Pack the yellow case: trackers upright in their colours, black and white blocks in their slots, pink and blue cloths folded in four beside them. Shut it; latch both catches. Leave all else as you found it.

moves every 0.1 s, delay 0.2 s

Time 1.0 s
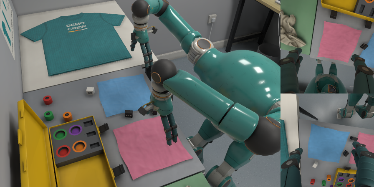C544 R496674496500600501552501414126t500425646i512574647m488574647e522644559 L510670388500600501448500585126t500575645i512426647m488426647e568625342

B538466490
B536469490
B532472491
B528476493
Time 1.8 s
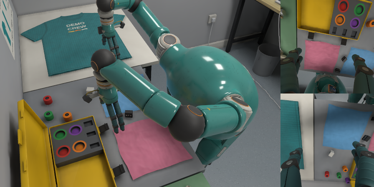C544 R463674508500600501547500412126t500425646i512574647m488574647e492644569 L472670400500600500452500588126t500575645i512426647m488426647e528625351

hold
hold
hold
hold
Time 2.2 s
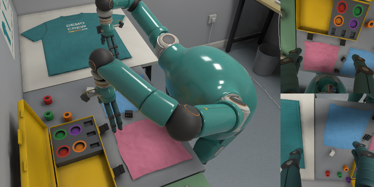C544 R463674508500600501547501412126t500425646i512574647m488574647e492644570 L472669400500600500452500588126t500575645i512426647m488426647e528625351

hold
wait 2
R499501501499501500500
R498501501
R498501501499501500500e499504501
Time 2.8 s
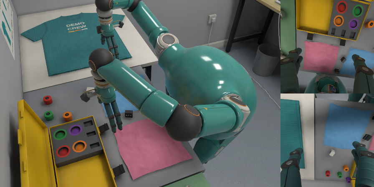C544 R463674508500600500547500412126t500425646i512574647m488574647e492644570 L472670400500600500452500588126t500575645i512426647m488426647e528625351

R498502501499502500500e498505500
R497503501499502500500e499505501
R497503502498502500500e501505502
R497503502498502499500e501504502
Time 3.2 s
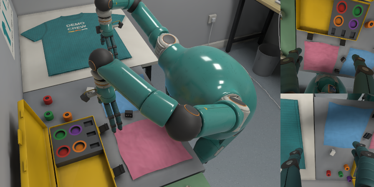C544 R462675509500600499545499411126t500425646i512574647m488574647e492646570 L472670400500600500452500588126t500575645i512426647m488426647e528625351

R496503502498503499500e500505502
R496504501498503500500e499508502
R495505501498503500500e500507502
R495505501497503499500e499509502
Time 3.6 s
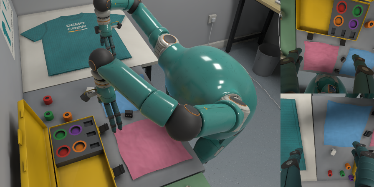C544 R460676509501600495541495409126t500425646i512574647m488574647e492649571 L472670400500600501452500588126t500575645i512426647m488426647e528625351

R494506501497503499500e498510502
R494506501497503499500e499509502
R494507501497503499500e499510502
R493508500497503499500e498512502
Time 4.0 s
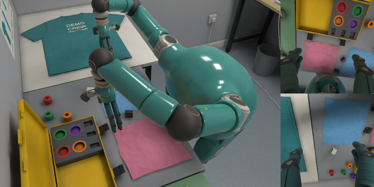C544 R458679510502600491537490408126t500425646i512574647m488574647e492652572 L472670400500600501452500588126t500575645i512426647m488426647e528625351

R492508499496503499500e497514502
R492509499496504499500e497513501
R492510498496503498500e496512500
R492510496496503498500e494514499
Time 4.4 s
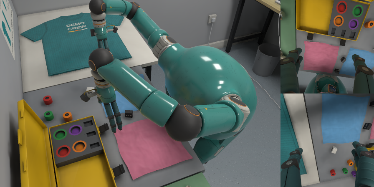C544 R455683509503599485532484407126t500425646i512574647m488574647e491658573 L471669400500600500452500588126t500575645i512426647m488426647e528625351

R491510495496503498500e493514498
R490511494496502498500e492514497
R490511493496502498500e491514496
R491511491496502498500e490514495
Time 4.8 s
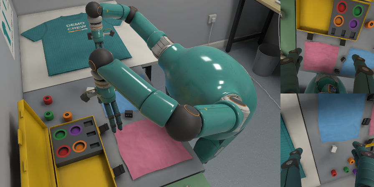C544 R451688507506597478528477407126t500425646i512574647m488574647e488664572 L472670400500600500452500588126t500575645i512426647m488426647e528625351

R491511489497502498500e489513494
R490511488497501498500e488513493
R490511487497500498500e488513493
R491511485497500498500e486512492
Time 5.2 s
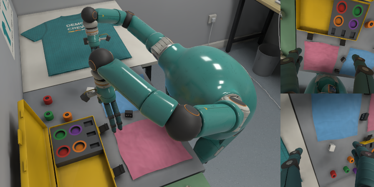C544 R447693502509596473525472407126t500425646i512574647m488574647e483670569 L472670400500600500452500588126t500575645i512426647m488426647e528625351

R491511483497500497500e486512490 Le500500500
R491510482497500498500e485511488 Le500500500
R491509481498500498500e484510486
R492508480499499498500e484508486
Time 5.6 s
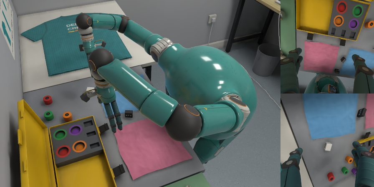C544 R443697494513594469524467409126t500425646i512574647m488574647e477674565 L472670400500600500452500588126t500575645i512426647m488426647e528625352

R492508479499498499500e484504485
R492507479e484505484
R493505478500499499500e485503485
R494505477500498499500e484500483
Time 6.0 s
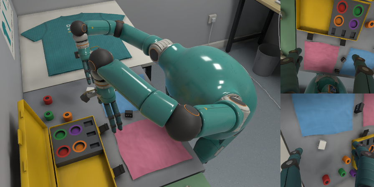C544 R439701485516594469525465410126t500425646i512574647m488574647e469677558 L471669400500600500452500588126t500575645i512426647m488426647e528625351

R493504477501498500500e484499482
R494502478501498501500e485497482
R495501479501498501500e488494485
R495501479502498501500e487493483
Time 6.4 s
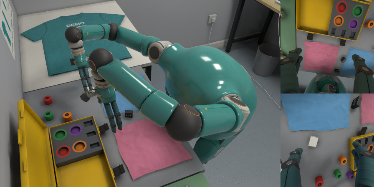C544 R436702475517594471528467410126t500425646i512574647m488574647e462676551 L471669400500600500452500588126t500575645i512426647m488426647e528625352

R495500480502498502500e488492483
R495499481503498502500e489490484
R495497483503498503500e491488486
R495498484503499503500e491489485
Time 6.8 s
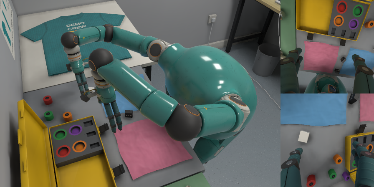C544 R434702466516595475532471410126t500425646i512574647m488574647e457673543 L471669400500600500452500588126t500575645i512426647m488426647e528625351

R495497485503499503500e492488486
R496496486503499503500e493485486
R496494488503499504500e494485487
R495495489503500504500e495486489
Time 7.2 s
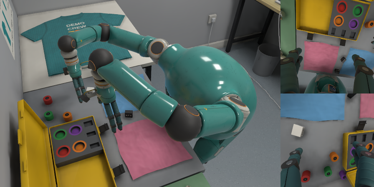C544 R432701459512597481535477409126t500425646i512574647m488574647e453667537 L471670400500600500452500588126t500575645i512426647m488426647e528625352

R495496490504500504500e496486488 Le500500500
R495494492504500504500e497485489
R495494493503500504500e498486491 Le500498501
R495494494503500504500e499485492
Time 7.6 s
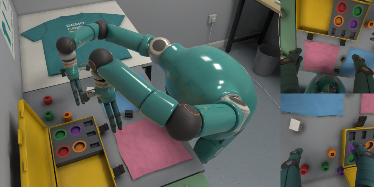C544 R430699455506599487537485408126t500425646i512574647m488574647e451661531 L472670400500600500452500588126t500575645i512426647m488426647e528624352

R495495495503500504500e499487492
R495494496503501504500e500489495
R495494497502501504500e500488494
R495494498502501503500e501488496
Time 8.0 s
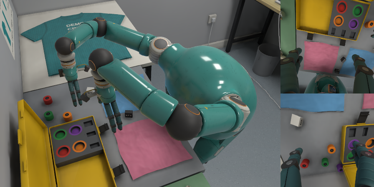C544 R427696453500600491537492407126t500425646i512574647m488574647e451655528 L472670400500600500452500588126t500575645i512426647m488426647e528624352

R496494498502501503500e500490494
R497495498502500503500e501490496
R497496499502500503500e501492497
R497496500501501502500e501494498
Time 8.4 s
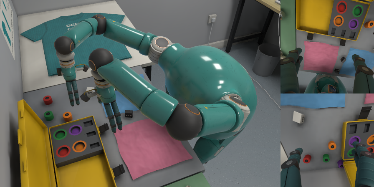C544 R425694452495600495536497407126t500425646i512574647m488574647e451650526 L471670400500600500452500588126t500575645i512426647m488426647e528624352

R497497500501501502500e501494498
R498497500
R499498499501500501500
R499499500
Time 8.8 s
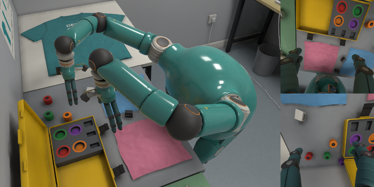C544 R424692452492600496536499407126t500425646i512574647m488574647e451648525 L472669400500600500452500588126t500575645i512426647m488426647e528624352

hold
hold
R500501499t500501500i500499500m500499500 L502500497
R499502498t500510500i500490500m500490500 L505500494
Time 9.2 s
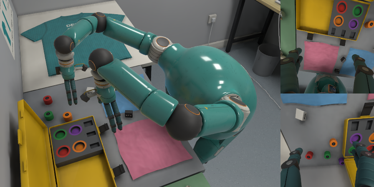C544 R424692452492600497536500407126t500425646i512574647m488574647e451648525 L472670400500600500452500588126t500575645i512426647m488426647e528624352

R498503497t500512500i500488500m500488500 L509500489
R497505496t500511499i500489499m500489499 L513500485
R496506495500500499500t500508499i500490499m500490499 L517500480
R496507495t500506500i500489500m500489500 L519500477
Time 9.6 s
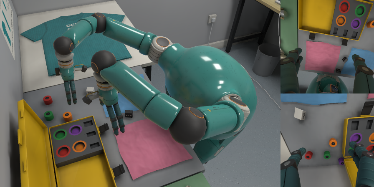C544 R423693451492600497536500407108t500437646i512561647m488561647e451648523 L475669396500600500452500588126t500575645i512426647m488426647e532625347

R496507494501500499500t500506500i500488500m500488500 L520500476
R495508494t500506500i500488500m500488500 L521500476
R495507494t500507500i500488500m500488500 L520500476
R495507494500500499500t500508500i500495500m500495500 L520500476
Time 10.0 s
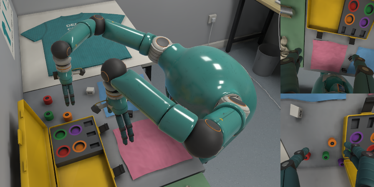C544 R421697448494600498536500407086t500445646i512548647m488548647e449650520 L484669385500600501452499588126t500575645i512426647m488426647e541626338

R495507494t500509500i500495500m500495500 L520500476
R496508494t500509500i500496500m500496500 L520501476
R495508494500500499500t500509500 L521500476e526503487
R495507494t500504500i500494500m500494500 L521500476e527503488
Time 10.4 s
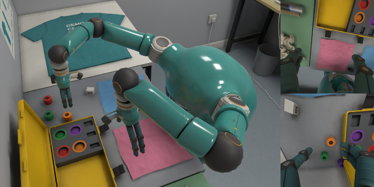C544 R419700446495600498536500407069t500455646i512540647m488540647e448651517 L492670374500600501452499588126t500575645i512426647m488426647e551629331

R496507494t500502500i500499500m500499500 L520500476e526505489
R496508494501500500500t500506500i500496500m500496500 L520500476
R496508495501500499500t500502500i500501500m500501500 L520500476
R497508497 L520500475
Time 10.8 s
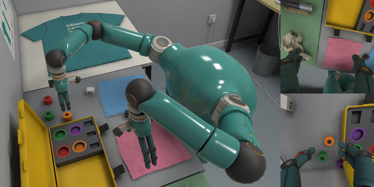C544 R417703443496600498536500407059t500460646i512537647m488537647e447653514 L501669364500600501452499588126t500575645i512426647m488426647e563631325

R498509498 L520500476
R499510499 L521500476
R500510499 L520500476
R500510500 L519500477
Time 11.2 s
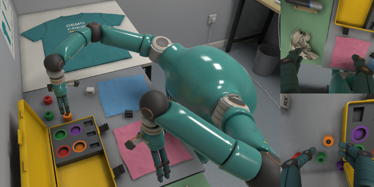C544 R416707442497600499536500407059t500461646i512537647m488537647e446654513 L510669353500600500452499588126t500575645i512426647m488426647e575635322

R500509500 L517501480
R499508500 L515501483
R500505500 L511500488
R500503500 L506499492
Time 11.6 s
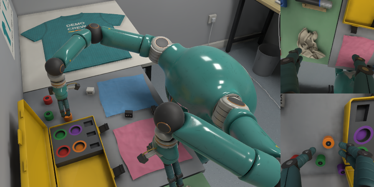C544 R416711442497600499536500407059t500461646i512537647m488537647e446656513 L518670343500600500452499588126t500575645i512426647m488426647e584639320

L502500496
R500501500 L501500499
hold
hold
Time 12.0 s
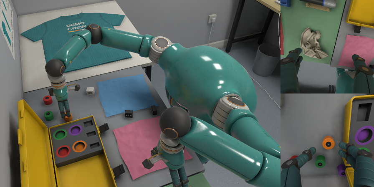C544 R416712442497600499536500407059t500461646i512537647m488537647e446656513 L519670341500600500452500588126t500575645i512426647m488426647e586639320

R500501500
R500503500t500504500i500497500m500497500
R500507500t500503500i500498500m500498500
R501509500t500505499i500496499m500496499
R501511500t500501500i500499500m500499500
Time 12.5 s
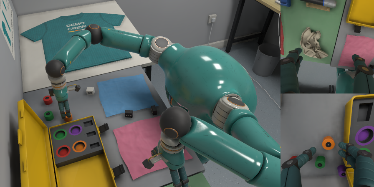C544 R416713442497600499536500407055t500464646i512536647m488536647e446657513 L520670341500600500452500588126t500575645i512426647m488426647e586639320

R500513500t500499500
R500512499e500502499
R500510499e500500499
R500507500
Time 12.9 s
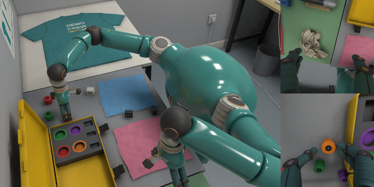C544 R416719442497600499535500406054t500464645i512535646m488535646e446659513 L519670341500600500452500588126t500575645i512426647m488426647e586639320

R500504500
R500502500
hold
hold
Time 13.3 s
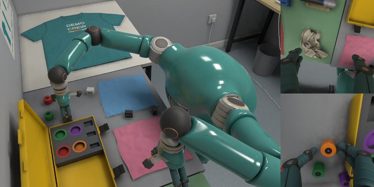C544 R416721442497600499535500406054t500464645i512535647m488535647e446659513 L519669341500600500452500588126t500575645i512426647m488426647e586640320

hold
Rt500505500i500495500m500495500
hold
Rt500505500i500495500m500495500
Rt500505500i500495500m500495500
Rt500505500i500495500m500495500
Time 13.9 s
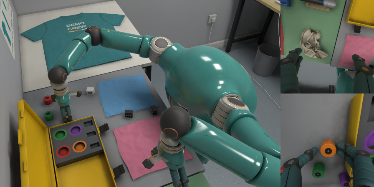C544 R416721442497600499535500406046t500468645i512531647m488531647e446659513 L519670341500600500452500588126t500575645i512426647m488426647e586640320

Rt500505500i500495500m500495500
Rt500505500i500495500m500495500
Rt500505500i500495500m500495500
Rt500499500i500500499m500495500
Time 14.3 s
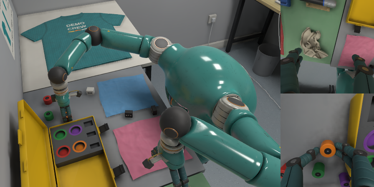C544 R416721442497600499535500406035t500473646i512526647m488526647e446659513 L519670341500600500452500588126t500575645i512426647m488426647e586640320

Rt500504499i500497499m500498499
Rt500510497i500493498m500494498
Rt500515495i500490497m500492497
Rt500512496i500492498m500493498
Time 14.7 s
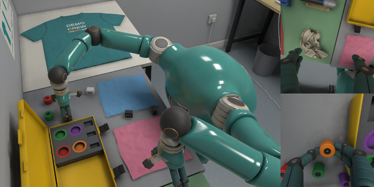C544 R416721442497600499535500406033t500474646i512525646m488524647e446659513 L519670341500600500452500588126t500575645i512426647m488426647e586640320

Rt500511497i500491498m500492498
hold
Ri500490498
hold
R500499500t500512496m500491497
R500496500
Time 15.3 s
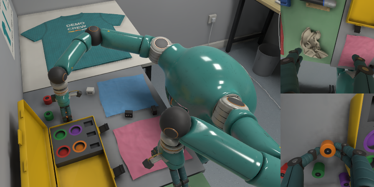C544 R416721442497600499535500407032t500475645i512524646m488524646e446659513 L519670341500600500452500588126t500575645i512426647m488426647e586640320

R500491500t500513496i500490497
R500486500i500489497
R500482500m500490498
R501479499t500514496
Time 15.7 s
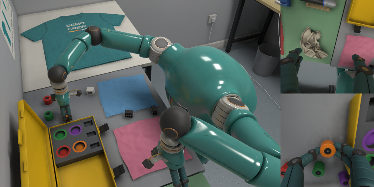C544 R416718442497600499536500407031t500475645i512524647m488523646e446658513 L519670341500600500452500588126t500575645i512426647m488426647e586640320

R503480495
R505483490
R509487483500499500500i500488497m500489497
R512491476500498500500t500515495
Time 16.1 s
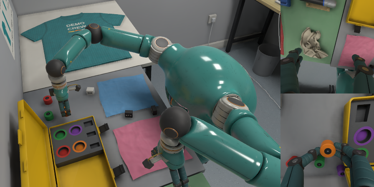C544 R417710440497600499535500406031t500476645i512524647m488523647e446655511 L519669341500600500452500588126t500575645i512426647m488426647e586640320

R515495471500498500500
R517498467500498500500m500489496
R518499465500498500500
R519499465500498500500
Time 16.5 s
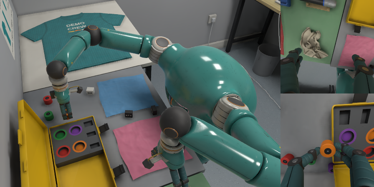C544 R423706429497600499538500407031t500476645i512524647m488523647e445654501 L519670341500600500452500588126t500575645i512426647m488426647e586640320

R518498465500498500500
R518498465500498500500
R517499467500498500500e506495470
R516501470500498500500e506497472 Le501497501
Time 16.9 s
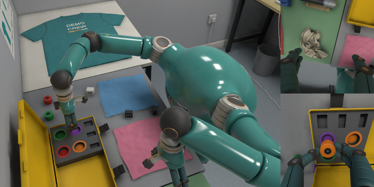C544 R431706414497600499541500409031t500476645i512524647m488523646e446654487 L519669341500600500452500588126t500575645i512426647m488426647e586640320

R514502474
R511504478499499500500
R507508485
R504506490
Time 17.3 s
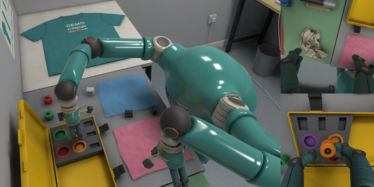C544 R437706401497600499543501410031t500476645i512524647m488523646e448654476 L520669341500600500452500588126t500575645i512426647m488426647e586639320

R502505494
R501504497
hold
R500501500
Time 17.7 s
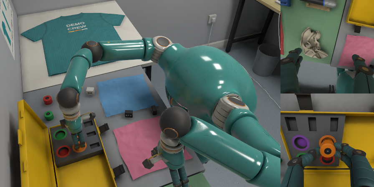C544 R439709397497600499543500410031t500476645i512524647m488523646e449655473 L519670341500600500452500588126t500575645i512426647m488426647e586639320

hold
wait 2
R500501500
R500502500
R500503501
